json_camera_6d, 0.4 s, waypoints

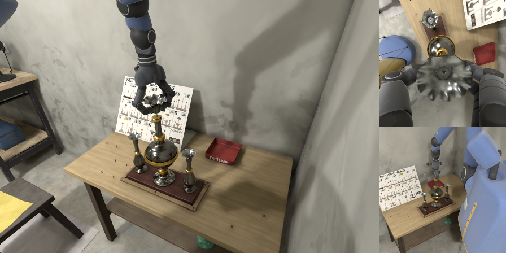R -127 -61 805, 6 83 56, 75 -41 52, 21, tips 0 -23 157, 15 21 159, -15 20 159. Base. Camera 1493, -2 -84 -54
{"arm": {"position": [-0.127, -0.061, 0.805], "rotation": [-0.654, -0.392, 0.647, 0.754, -0.407, 0.516], "gripper": 0.021, "thumb": [0.000, -0.023, 0.157], "index": [0.015, 0.021, 0.159], "middle": [-0.015, 0.020, 0.159]}, "base": [0.000, 0.000, 0.000]}

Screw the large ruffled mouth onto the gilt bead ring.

{"arm": {"position": [-0.128, -0.052, 0.813], "rotation": [-0.657, -0.391, 0.645, 0.751, -0.411, 0.516], "gripper": 0.006, "thumb": [0.000, -0.018, 0.155], "index": [0.015, 0.015, 0.157], "middle": [-0.015, 0.015, 0.157]}, "base": [0.000, 0.000, 0.001]}
